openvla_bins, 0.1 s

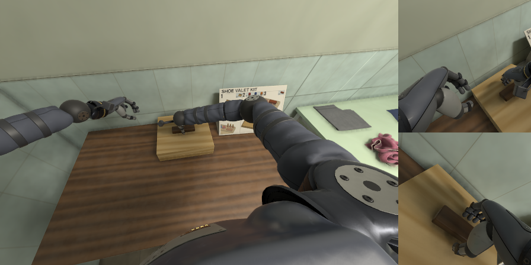R -101 -29 824, 8 58 81, -19 -79 59, 63, tips 15 8 124, 21 85 125, 4 86 125, -12 86 122, -28 88 109. L -303 -87 622, 35 39 85, -4 91 -40, 22, tips 15 -28 124, 24 -65 125, 7 -65 125, -10 -40 66, -21 -39 60. Base. Head -22 52. Camera 743, 0 -62 -79

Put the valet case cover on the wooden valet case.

129 121 117 128 128 128 167 128 128 128 128 128 128 128 128 128 128 128 128 128 128 128 128 128 128 128 128 128 60 128 128 128 128 128 128 128 128 128 128 128 128 128 128 128 128 128 128 128 128
